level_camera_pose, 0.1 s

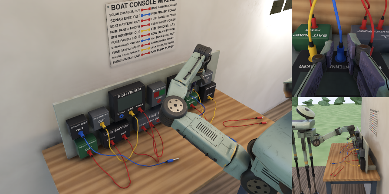R 231 664 1030, -13 98 18, -81 0 -58, 23. Base. Camera 853, 0 56 83, 100 -1 0
R558666508487598518419500442023 B500500500

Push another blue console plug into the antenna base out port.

R561663503487598517419500442023
